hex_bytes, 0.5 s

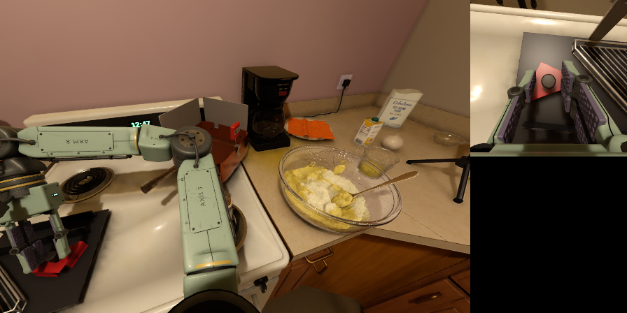R -404 381 143, 23 82 -52, -92 0 -40, 35. Base. Camera 1359, 0 62 78, 100 0 0

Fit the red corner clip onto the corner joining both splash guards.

800800800800800800FFF800800800
